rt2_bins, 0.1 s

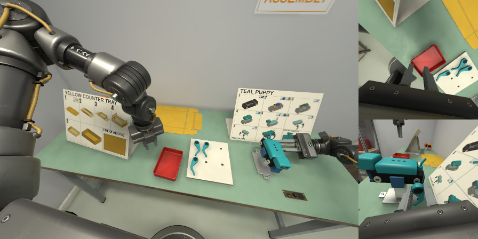R 593 -371 97, 0 97 -26, 94 9 32, 28. L 402 200 182, 6 2 -100, 63 -78 2, 25. Base. Camera 131 18 607, 71 17 -68, 23 -97 0

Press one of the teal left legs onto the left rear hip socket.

0 128 129 129 125 126 126 211 128 128 128 128 128 128 196 128 128 128
